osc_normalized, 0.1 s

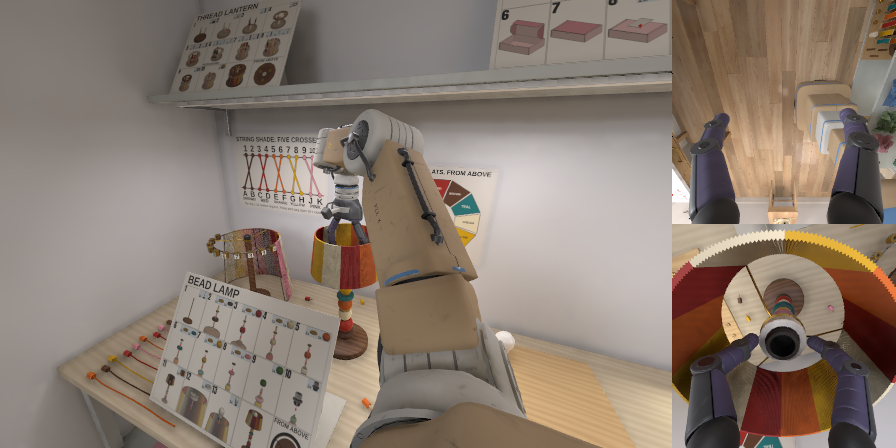R 263 -694 296, 0 0 -100, 94 -35 0, 56, tips 0 -37 146, 0 35 147. L 436 361 296, 0 0 -100, 0 -100 0, 126, tips 0 75 146, 0 -74 147. Base. Head -69 19. Camera 56 -88 595, 34 -88 -33, -93 -36 0

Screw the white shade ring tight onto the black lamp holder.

[0.003, 0.000, 0.001, 0.002, -0.002, 0.182, -0.01, 0.000, 0.000, 0.000, 0.000, 0.000, 0.000, 0.000, 0.000, 0.000, 0.000, 0.000, 0.000, -1.00, 0.000, 0.000, 0.000, 0.000, 0.000, 0.000, 0.000, 0.000, 0.000, 0.000, 0.000]
